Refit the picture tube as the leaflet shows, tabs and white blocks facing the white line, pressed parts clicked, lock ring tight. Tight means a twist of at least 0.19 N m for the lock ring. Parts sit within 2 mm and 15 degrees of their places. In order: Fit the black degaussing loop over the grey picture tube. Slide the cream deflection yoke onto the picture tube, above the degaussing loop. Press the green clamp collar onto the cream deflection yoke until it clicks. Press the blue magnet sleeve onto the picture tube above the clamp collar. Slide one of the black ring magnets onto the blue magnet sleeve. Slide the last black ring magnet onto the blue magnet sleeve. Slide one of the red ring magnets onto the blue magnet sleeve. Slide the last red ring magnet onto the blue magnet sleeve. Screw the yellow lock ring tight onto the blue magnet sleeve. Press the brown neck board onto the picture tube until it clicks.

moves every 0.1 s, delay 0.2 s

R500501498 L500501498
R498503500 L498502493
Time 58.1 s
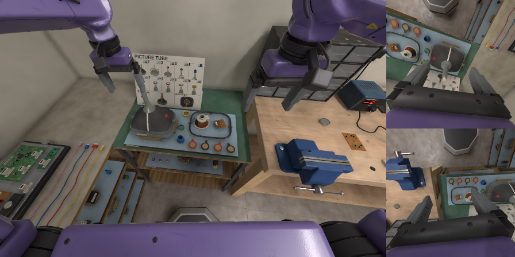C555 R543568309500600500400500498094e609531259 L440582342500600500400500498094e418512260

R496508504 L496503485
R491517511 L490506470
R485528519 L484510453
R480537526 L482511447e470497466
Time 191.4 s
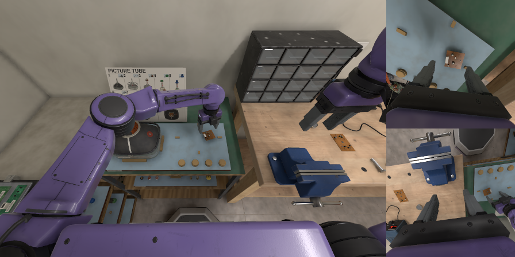C555 R582582305500600500400500494060e629563246 L517649348500600499593501537072e451572303

L500506500501500500500
hold
hold
hold
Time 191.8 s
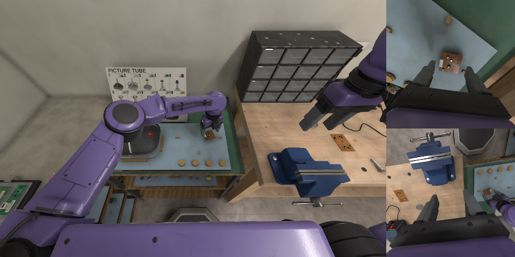C555 R583582305500600500400500494060e629563246 L518654349500600500593500537072e452574303

hold
L499505500
L499511500
L499516500
L499518500
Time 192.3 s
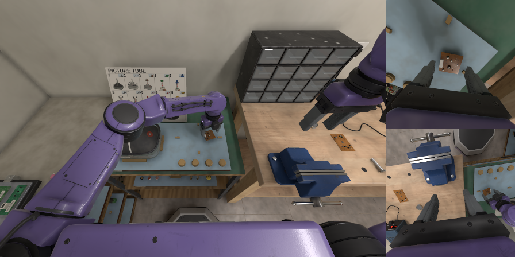C555 R583582305500600500400500494060e629563246 L518655349500600500593500537072e452575303

L499517500
L500516500
L500511500
hold
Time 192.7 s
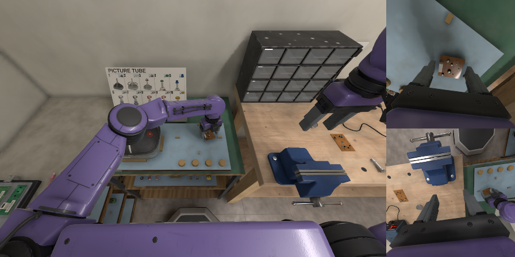C555 R583582305500600500400500494060e629563246 L518661348500600500593500537072e453577303

hold
hold
L500500500500500500460
L500500500500500500460
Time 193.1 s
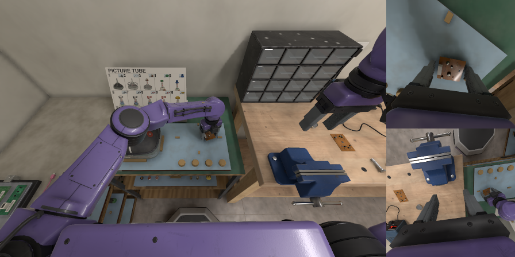C555 R583582305500600500400500494060e629563246 L518662349500600500593500537072e454578302

L500500500500500500460
L500500499500500500490
L500500499500500500490
L500500499500500500490
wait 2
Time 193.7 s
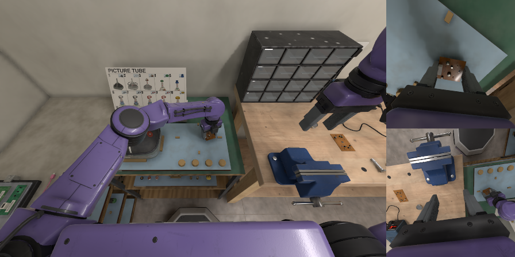C555 R583582305500600500400500494060e629563246 L518662348500600500593500537055e454578302

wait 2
L500492500
L498481500500499500500e493491502
L490463499500495500500
L479448498500490500500
L464438496500485500500
L452434494500481500500e445447499
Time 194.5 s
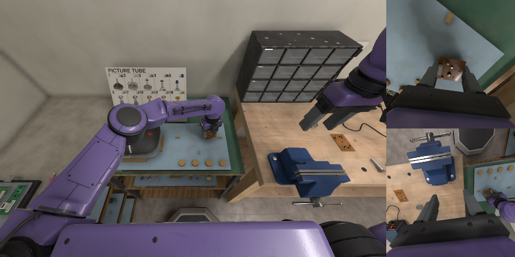C555 R583582305500600500400500494060e629563246 L516656348500600500592500539055e449573303

L442434492499478500500e439448494
L437435491499476500500e438449487
L435437491499474500500e440452481
L435437491499473500500e443455475
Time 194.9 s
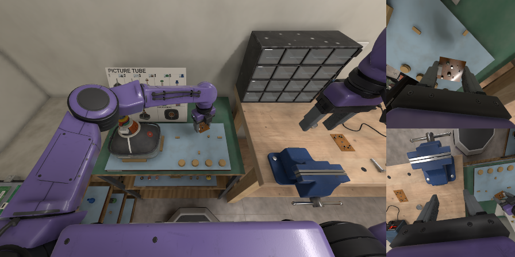C555 R583582305500600500400500494060e629564246 L503637347500600501583499556055e432557302

L435437491499473500500e446459471
L435437490499473501500e449462467
L434437490499474501500
L433438490499475501500
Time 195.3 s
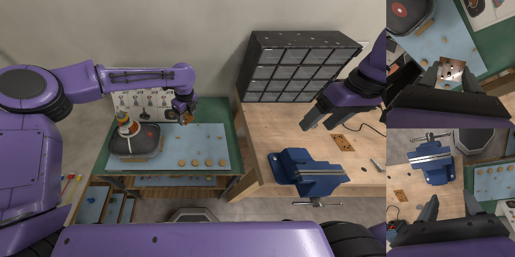C555 R583582305500600500400500494060e629563246 L481615344501600501562499579055e415544294

L431440491499475500500
L430444491499475500500
L428452490499474500500e460487459
L427462490499473500500
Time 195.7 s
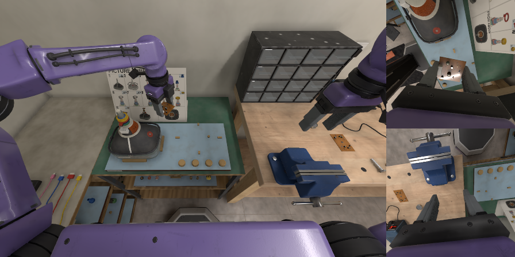C555 R583582305500600500400500494060e629564246 L464600342500600501542499591055e401535282

L426475490499474500500
L427488490499475500500
L436503492499478501500
L447515493499482501500
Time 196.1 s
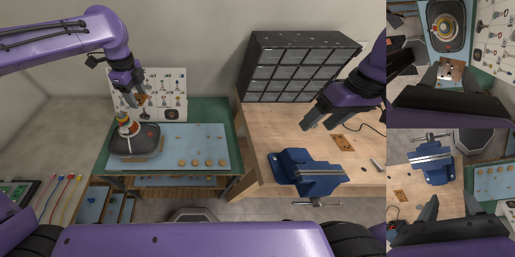C555 R583582305500600500400500494060e629563246 L439588338501600501513499599055e390534270

L465522495e480515489
L480524497
L492518499
L497511500
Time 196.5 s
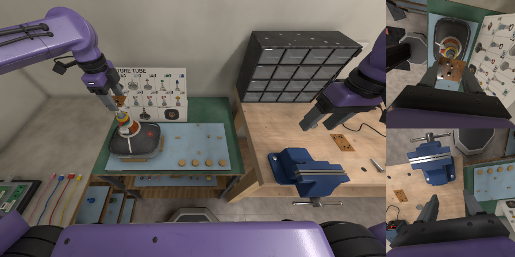C555 R583582305500600500400500494060e629563246 L427592337500600500499500600055e383538265

L499504500500499500500
hold
hold
L500500500
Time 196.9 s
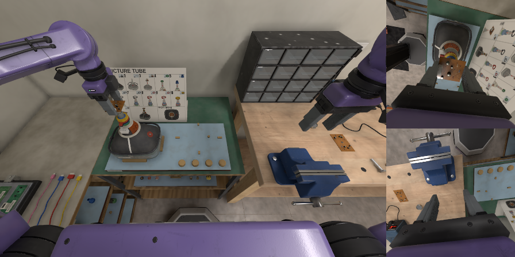C555 R583582305500600500400500494060e629564246 L425596336500600500497500600055e382539265

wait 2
L500501500
L500503500
L500504500
L500506500
L500506500500501500500
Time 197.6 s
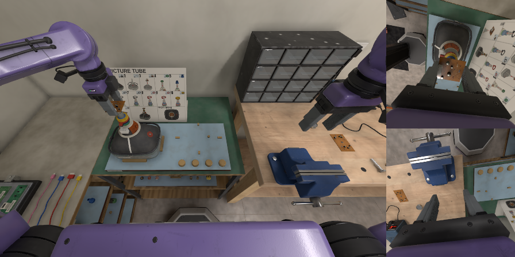C555 R583582305500600500400500494060e629564246 L425596337500600500497500600055e382539265

L500506499
L500505499
hold
hold
